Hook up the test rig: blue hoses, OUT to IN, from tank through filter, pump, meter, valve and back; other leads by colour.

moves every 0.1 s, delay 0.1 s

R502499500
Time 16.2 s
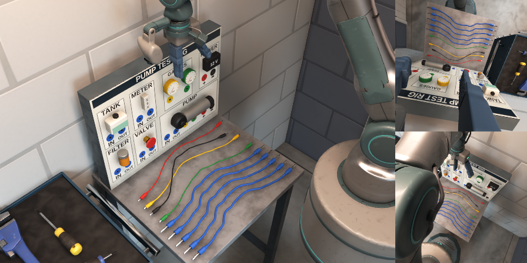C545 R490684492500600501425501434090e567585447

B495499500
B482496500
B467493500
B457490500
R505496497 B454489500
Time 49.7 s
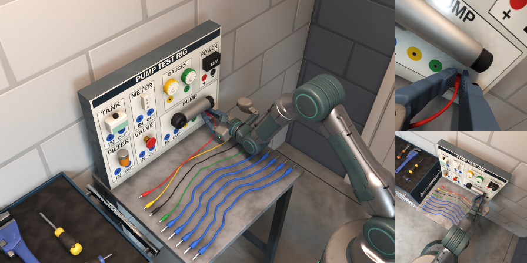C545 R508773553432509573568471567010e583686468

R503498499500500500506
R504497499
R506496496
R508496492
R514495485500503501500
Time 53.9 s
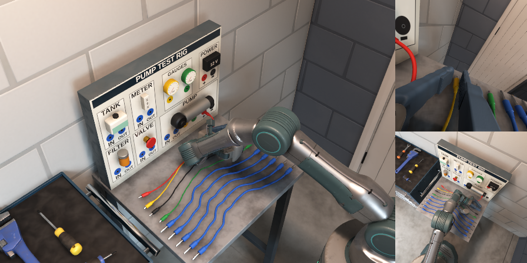C545 R538789540564530571576489436017e556706455

hold
R501503500500500500483
hold
hold
hold
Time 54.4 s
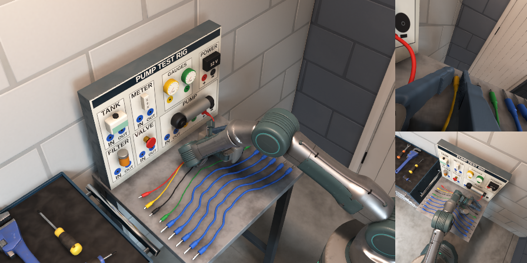C545 R538789540563529572576490436016e555707455

hold
hold
hold
hold
R503496497499499499500
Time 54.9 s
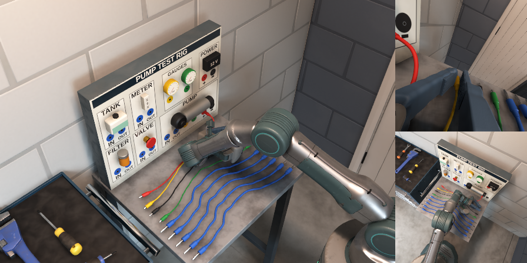C545 R537790541563529572577491436010e555707456

R504489497500497499500
R505476497502489497500
R506466495503481495500
R506461491502476494500
R504461489501474495500
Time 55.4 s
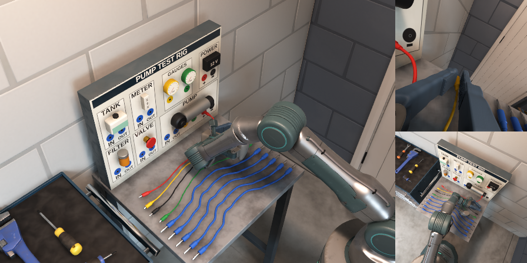C545 R539779538548524584588487454009e563690449

R499466486500473496500
R493472481500473497500
R486478476499473497500
R480482473498473498500
R474486471497473498500
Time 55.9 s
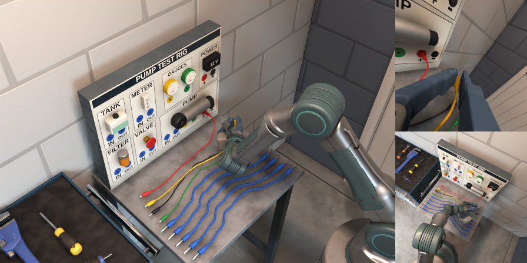C545 R535764528502522597598480503009e579669437

R470491471497473498500
R463498480497474499500
R458505491497476499500
R459513507498481499500
R463518518499487500500
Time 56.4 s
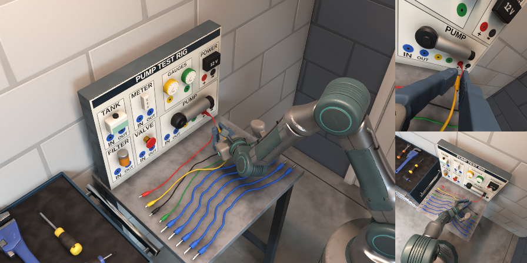C545 R518762517462527588587478544009e585664434

R465519524500491501500
R468518525500493501500
R474513523500495501500
R480507520
R487502514
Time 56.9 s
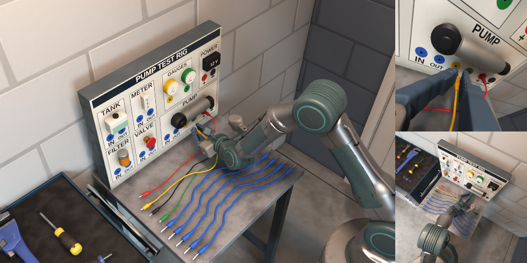C545 R498773529447528580578479559009e575676447

R493499509500500500500
R498498505
hold
hold
hold
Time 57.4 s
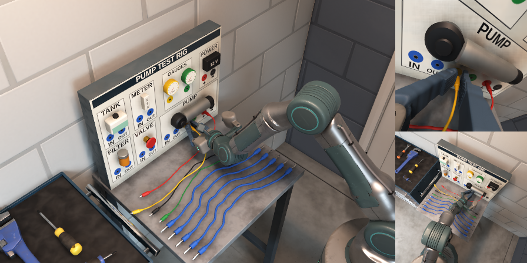C545 R495773533447528580577479560009e575678448

hold
R500499500500499500500
R498499500
R498499501
R498499502
R498499503
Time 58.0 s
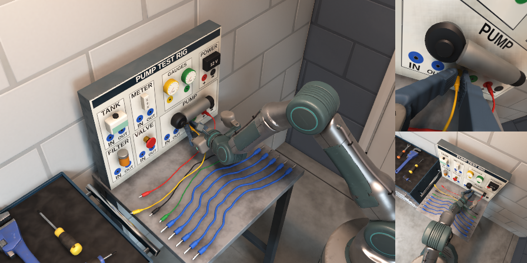C545 R494773533446529579577478560009e574678448

R498498503
R497498503
R497498503
R497499504
R497499505
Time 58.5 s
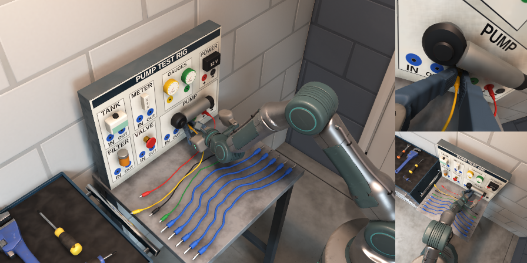C545 R492773535446529579577478560009e574679449

R501499500500500500500
hold
hold
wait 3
R501499500500500501510
R501498500501500501507
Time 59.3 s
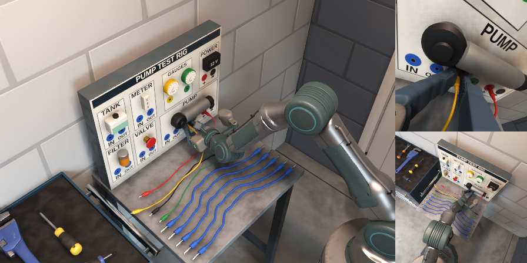C545 R492773535446529579577478560009e574679449

R501498500
hold
hold
R501498500503497503500
R501498501508492507500
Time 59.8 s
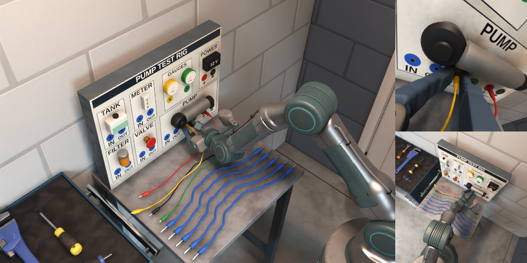C545 R492773535446528579577478560016e573679449

R500499500510490509500
R499499499510490509500
R500499498507493506500
R501499499503497503500
hold
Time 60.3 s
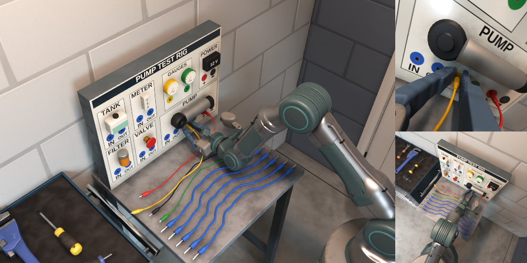C545 R492773535432508573570479568016e572686457

R501498499500500500484
hold
hold
R501499500
hold
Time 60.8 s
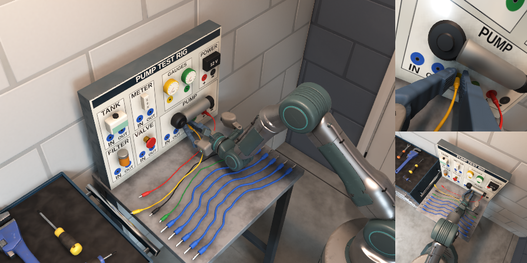C545 R492773535432508573570479568011e572686457

hold
hold
R499499501
R497499503
R495499505
R493499507
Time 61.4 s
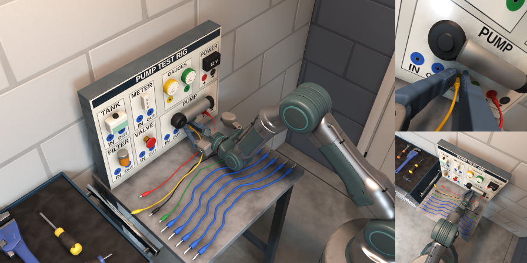C545 R492773535432508573570479568009e572686457

R492499507
R493499507
R493499507
hold
hold
